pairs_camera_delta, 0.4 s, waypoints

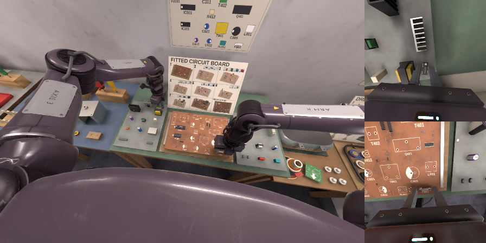R 194 142 590, 0 52 85, 99 12 -7, 41. L -136 -100 780, 0 52 85, 37 -80 48, 23. Base. Camera 633, 0 -52 -86

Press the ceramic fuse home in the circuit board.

R: position x=+0 y=+0 z=+0 rotation rx=+0.1 ry=+0.0 rz=+0.1 grip=-27 | L: position x=+0 y=+0 z=+0 | base forward=-1 left=+0 turn_left=+0.0
